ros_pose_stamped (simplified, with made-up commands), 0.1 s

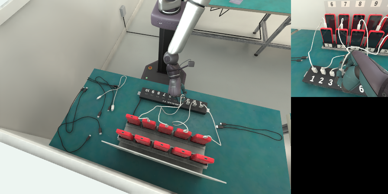R 573 212 79, 6 60 -80, 99 -12 -1, 0, tips 18 36 107, 19 55 108, 6 45 63, -10 43 56, -22 42 51. Base. Camera 935 134 754, -42 -18 -89, -29 96 -6
pose: {position: {x: 0.5730, y: 0.2123, z: 0.0791}, orientation: {x: -0.713, y: -0.626, z: -0.232, w: 0.214}}
gripper: {position: 0.0000}
thumb: {thumb_x: 0.0179, thumb_y: 0.0363, thumb_z: 0.1066}
index: {index_x: 0.0192, index_y: 0.0546, index_z: 0.1085}
middle: {middle_x: 0.0065, middle_y: 0.0453, middle_z: 0.0630}
ring: {ring_x: -0.0104, ring_y: 0.0429, ring_z: 0.0559}
little: {little_x: -0.0219, little_y: 0.0419, little_z: 0.0511}
base: {forward: 0.0000, left: 0.0000, turn_left: 0.000}

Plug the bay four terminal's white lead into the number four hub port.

pose: {position: {x: 0.5740, y: 0.2118, z: 0.0719}, orientation: {x: -0.722, y: -0.622, z: -0.234, w: 0.194}}
thumb: {thumb_x: 0.0200, thumb_y: 0.0562, thumb_z: 0.0936}
index: {index_x: 0.0226, index_y: 0.0357, index_z: 0.0944}
middle: {middle_x: 0.0065, middle_y: 0.0454, middle_z: 0.0630}
ring: {ring_x: -0.0107, ring_y: 0.0432, ring_z: 0.0562}
little: {little_x: -0.0214, little_y: 0.0419, little_z: 0.0517}
